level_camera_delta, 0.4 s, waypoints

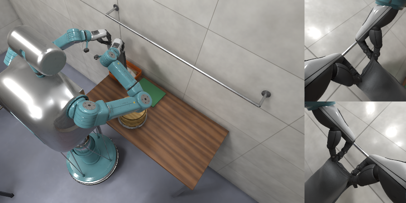R -141 955 913, 14 87 48, 24 -50 83, 0, tips 15 41 125, 24 51 126, 2 47 126. L -211 955 966, 42 87 26, -74 50 -46, 0, tips 16 -38 125, 17 -51 125, 4 -47 126. Base. Camera 1372, 5 87 50, 100 -6 0

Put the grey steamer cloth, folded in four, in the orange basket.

R488549524495499502501t502523491i496486494m502493496 L487550524497499505500t501476491i503515494m501507496
